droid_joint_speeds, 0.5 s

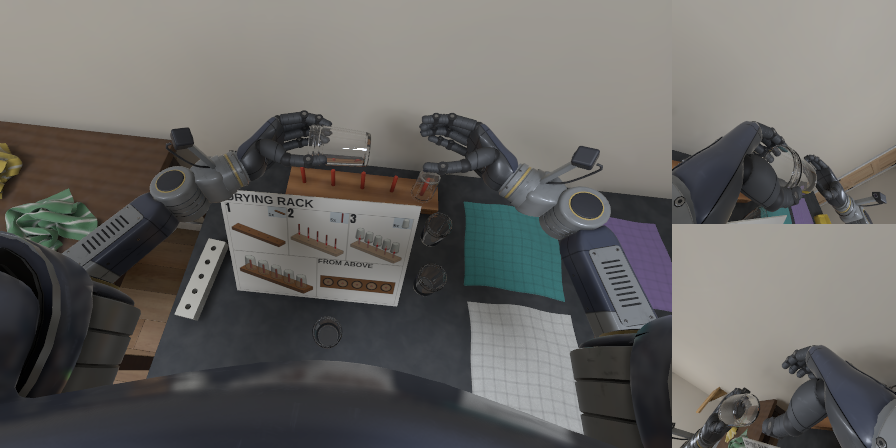R joints 93 42 -100 104 123 -40 5, 448 -117 402, -1 100 -7, 100 1 3, 78, tips 15 1 125, 21 93 126, 4 93 125, -12 94 122, -27 95 107. L joints 88 50 -113 112 142 -20 -8, 428 65 410, 1 -100 0, -100 -1 0, 54, tips 15 -11 124, 21 -79 125, 3 -81 125, -12 -75 121, -28 -82 109. Torso joints 761. Base. Head 6 64. Camera 92 7 801, 43 4 -90, 10 -99 0

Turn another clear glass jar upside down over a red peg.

[0.11, -0.05, -0.10, 0.05, 0.02, 0.03, 0.03, 0.19, 0.000, 0.000, 0.000, 0.000, 0.000, 0.000, 0.000, 0.000, 0.000, 0.000, 0.000, 0.000, 0.000, 0.000, 0.000, -0.24, -0.04, 0.07, -0.02, -0.10, 0.18, 0.10, 0.59, 0.000, 0.000, 0.000, 0.000, 0.000, 0.000, 0.000, 0.000, 0.000, 0.000, 0.000, 0.000, 0.000, 0.000, 0.000, 0.000, 0.000, 0.000, -0.002, 0.00, 0.00]
